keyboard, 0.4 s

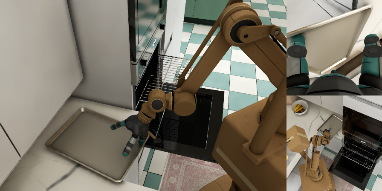R -66 805 608, -54 81 -24, -73 -59 -34, 133, tips 0 -78 121, 70 40 120, -70 40 120. Camera 874, 0 68 74, 100 0 0

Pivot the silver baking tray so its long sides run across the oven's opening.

> d40 f3 s43 i1 q10 l3
